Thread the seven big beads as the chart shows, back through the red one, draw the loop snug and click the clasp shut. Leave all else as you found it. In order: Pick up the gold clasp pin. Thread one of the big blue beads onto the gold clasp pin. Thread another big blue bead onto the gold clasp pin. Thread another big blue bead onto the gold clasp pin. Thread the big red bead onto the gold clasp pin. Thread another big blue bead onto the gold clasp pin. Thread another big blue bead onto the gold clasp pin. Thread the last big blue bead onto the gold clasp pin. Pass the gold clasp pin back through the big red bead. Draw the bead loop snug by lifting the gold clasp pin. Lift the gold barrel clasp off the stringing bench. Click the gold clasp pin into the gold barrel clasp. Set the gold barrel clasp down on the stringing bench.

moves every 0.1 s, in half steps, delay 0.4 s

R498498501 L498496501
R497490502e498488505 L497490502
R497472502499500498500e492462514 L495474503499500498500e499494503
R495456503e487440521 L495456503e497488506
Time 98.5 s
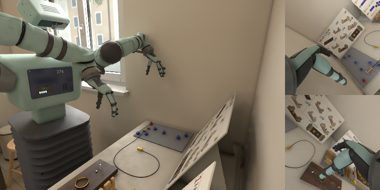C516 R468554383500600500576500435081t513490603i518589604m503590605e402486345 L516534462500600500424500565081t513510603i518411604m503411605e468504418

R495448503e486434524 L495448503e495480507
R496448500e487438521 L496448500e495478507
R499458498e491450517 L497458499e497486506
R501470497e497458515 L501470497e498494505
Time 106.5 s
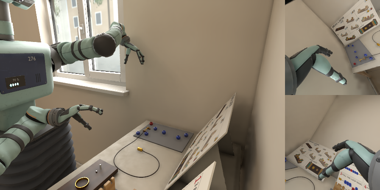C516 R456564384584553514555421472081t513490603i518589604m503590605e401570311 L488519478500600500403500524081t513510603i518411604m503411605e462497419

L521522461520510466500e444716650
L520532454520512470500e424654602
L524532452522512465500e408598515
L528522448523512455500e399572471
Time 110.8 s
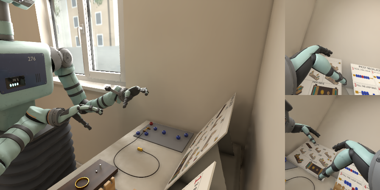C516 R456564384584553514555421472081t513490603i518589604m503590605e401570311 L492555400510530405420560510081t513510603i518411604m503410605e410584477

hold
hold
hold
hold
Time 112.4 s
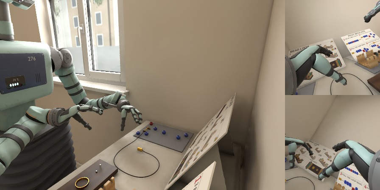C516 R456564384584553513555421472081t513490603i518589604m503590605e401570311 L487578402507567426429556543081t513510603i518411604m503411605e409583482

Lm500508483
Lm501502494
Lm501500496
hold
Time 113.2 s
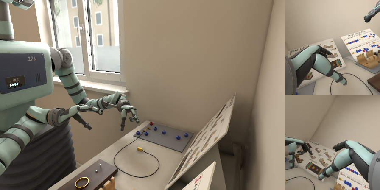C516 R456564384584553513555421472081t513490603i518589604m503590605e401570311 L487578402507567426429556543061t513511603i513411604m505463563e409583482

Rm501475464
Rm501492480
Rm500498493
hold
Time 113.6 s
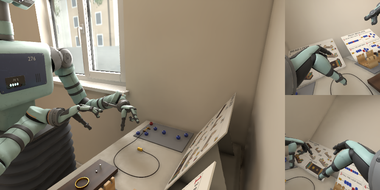C516 R456564384584553513555421472069t513490603i515589604m505552592e401570311 L487578402507567426429556543061t513511603i513411604m505463562e409583482

R501500502t500503501i500497501m500500499 L499500507504500500500t500497501i500503501
R514508513t500508501i500492499 L511508535517498502500t500492501i499508501
R526516527500502500500t500510497i500488493 L524514564528494505500t500489497i499511496
R536522535t500512492i500488488 L531518576533492507500t500488492i500512490e527474544
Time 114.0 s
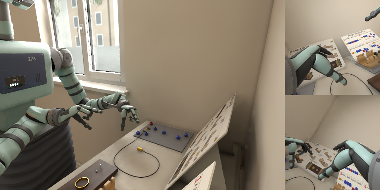C516 R456564384584553513555421472060t513489603i513588604m505537563e401570311 L487578402507567426429556543061t513511603i513411604m505463562e409583482

R539526538t500511487i500490488 L530518579536492507500t500489488i500511487e529472543
R540526535t500511489i501490493 L530518579538492506500t500490489i501510491e531468542
R539524533503500501500t500511493i501490497 L531520576538492506500t501489493i501510495e531466540
R537524534t501510497i501490499 L530520575536492507500t501490497i501509499e531466535
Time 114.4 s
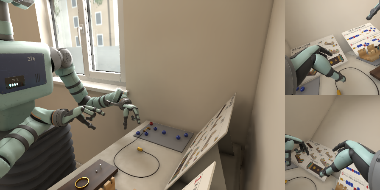C516 R461567388584553513554421471044t513499603i513575601m505537563e404571316 L491581411508577437427547549045t513500603i512423603m505463562e413579490

R538524536t501511499i500495500 L529520576536494507500t501490499i501510500e530468529
R538524536i501495500 L531520576538494506500t501491499i501505500
R537524534t499499500i500497499m500500499e523490542 L530520575538492506500t500495500
R536522532500500500500t500505498i502490496m500500498e523490542 L526524568538492506500t500500499i501506498m500500499
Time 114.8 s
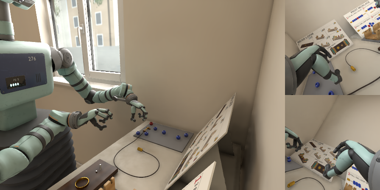C516 R470573396584553513554421470024t513513591i514562592m505537563e408571324 L498587429506592461422529555024t514487591i514436591m505463562e419572499

R533520530t500499500i500499500m500500501e518492540 L521532555533494507500t500504500i500502500m500501500
R528518526t501502500m500500501e513492536 L515546535520496503500t500499500
R522512520t501504499i500497500m501500500e511494528 L506552519507498501500t500498500i500502500m500500501
R510504510t501511496i502489495m500500497e507496517 L499532507t501489496i502511495m500500498
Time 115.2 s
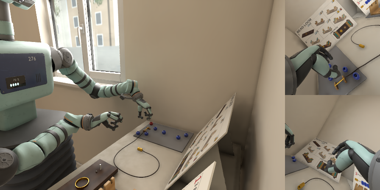C516 R479579404584553513554421470014t514520590i514556591m505537562e413569334 L505593447502599488418509556012t514477590i515443591m505463562e425565503

Rt500500501i500502501m499500500e503498505 Lt500499500i500499500m500500501
Rm500500501 Lt500501501m500500501
Rm500500502
hold
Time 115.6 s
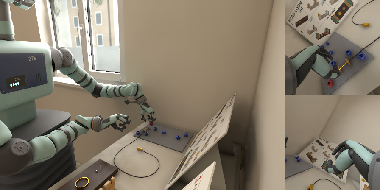C516 R485583409584553512554421470010t514523590i515554591m505537562e415568339 L508602455500600500417500555010t514478590i515446591m505464562e425566502

Rt500499500
L497508499t500498500i500502500
L495526498t501491497i501508497m500500498
L495534498500502500500t500497499i500502499m500500499
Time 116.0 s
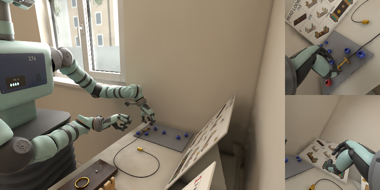C516 R486584409584553513554422470009t514524591i515555592m505536562e415568340 L508603455500600500416500555008t514476590i515446591m506464563e425566502

L496528497t501492496i501507497m500500498
L496516497t499503501i499497502m500500501
Lt500500501i500502500m499500500
Lt499506503i499496502m500500501
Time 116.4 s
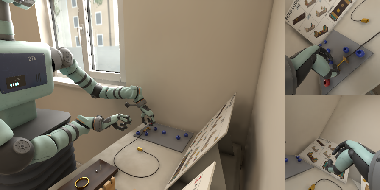C516 R486584409584553513555422470010t514524591i515556592m505536563e415568340 L508608455500600500417500555002t515472589i515450590m506464562e424568501

Lt500504502m500500501
Lt500501501i500499501
L499496498t500495500i500504501
hold
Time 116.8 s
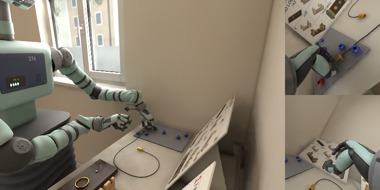C516 R486584409584553513554422470010t514524591i515556592m505536563e415568340 L508611455500600500417500556001t515471589i515450590m505464561e423568500

Lt500495500i501505500
Lt500497500i501505500
Lt500502500i501505500
Lt500501499i500501499
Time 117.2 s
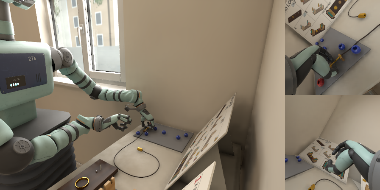C516 R486584409584553513554422470010t514524591i515556592m505536563e415568340 L508611455500600500417500556003t515472591i515449592m505464562e423568500

L497480499t501497497i501503497m500500499
L496456497t501492496i501506495m500500497
L488438479503494501500t501489495i501509495
L476432449509486504500m500500497
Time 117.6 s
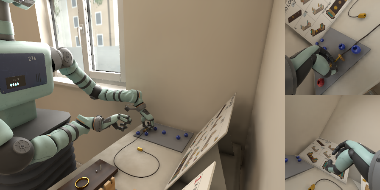C516 R486584409584553513554422470010t514524591i515556592m505536563e415568340 L508611455500600500417500556000t515469591i516455592m505464562e423568500

L465440425513480507500m500500497e529508466
L457454411516476507500i500509494e535518444
L454462405517474506500t501491495i500509494m500500497e540522427
L455464404517474506500e542520410
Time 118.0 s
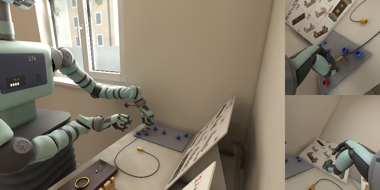C516 R486584409584553513554422470010t514524591i515556592m505536563e415568340 L507603453500600501416500554000t515467589i517456591m505464560e425566502

L458466413516476507500
L464470426515478506500m500500498
L474480450511486503500
L488490479505494502500
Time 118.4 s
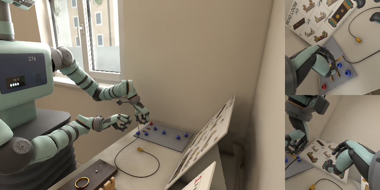C516 R486584409584553513554422470010t514524591i515556592m505536563e415568340 L498593435494599512408490538000t515467590i517456591m505464557e432570491

L495496496m500499499
hold
hold
hold
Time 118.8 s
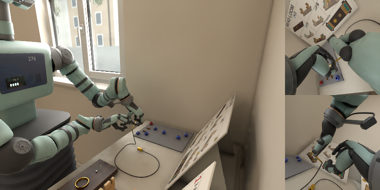C516 R486584409584553513554422470010t514524591i515556592m505536563e415568340 L491588420488597520404484523000t514467590i516456591m505464554e437573472

hold
R498508508514506497500
R502518515526510493500
R511522516521506493500
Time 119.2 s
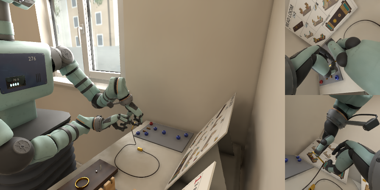C516 R486584409584553513555422470010t514524591i515556592m505536563e415568340 L491588420488597521404483522000t514467590i516456591m505463553e437573471

R521520513510502497500
R517512506
hold
R498496497502500499500
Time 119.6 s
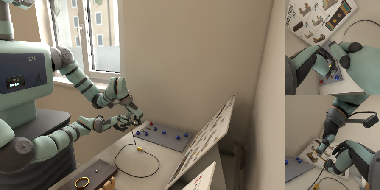C516 R486586411586550514551423461010t514524591i515556592m505536563e413570344 L491588419488597521404483522000t514467590i516456591m505463553e437573471

R496496497
hold
Rt500503500i500497500
R499498498500496500500t500505500i500495500
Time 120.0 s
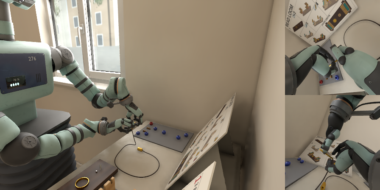C516 R490589413586548516550424457010t514523591i515556592m505536563e413570349 L491588420488597521404483522000t514467590i516456591m505463553e437573471

R500498500502492499500i500495500
Ri500495500
Ri500495500
Rt500501500i501495500
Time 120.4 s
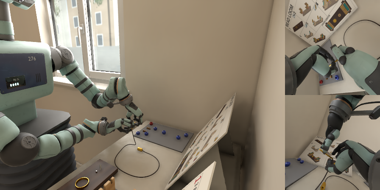C516 R490589413586547517550425457007t514526591i515553592m505536563e413570348 L490588420488597521404483522000t514467590i516456591m505463553e437573471

Rt500502500i501495500
Rt500503500i501495499
Rt500504500
Rt500504500i500500499
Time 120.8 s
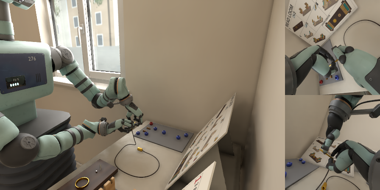C516 R490589413586547519551425458001t514529591i515548592m505536562e414570347 L491588420488597521404483522000t514467590i516456591m505463553e437573471

Rt500502498i500498498
Rt501505496i501493496m500500498
Rm500500497
Rt501506497
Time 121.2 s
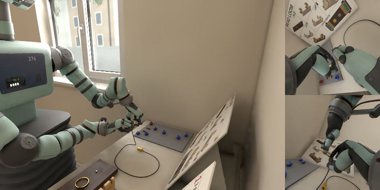C516 R490589413586547519551425458000t514531591i516544592m505536563e414570347 L491588420488597521404483522000t515467590i516456592m505463553e437573471

Ri501493497m500500497
Rt501508496i502493496
Rt501509495i501492495m500500497
hold
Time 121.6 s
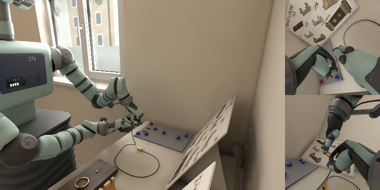C516 R490589413586547519551425458000t515531590i516543591m505537560e414570347 L491588420488597521404483522000t515467590i516456592m505463553e437573471

Rt501511494i502491494m500500497
hold
hold
Ri502490494m500501498
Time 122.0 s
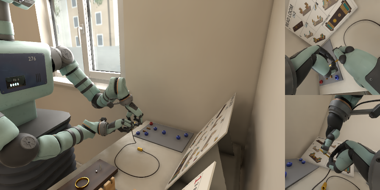C516 R490589413586547519551425458000t515531590i517543591m505537557e414570347 L491588420488597521404483522000t515467590i516456592m505463553e437573471

hold
hold
hold
hold
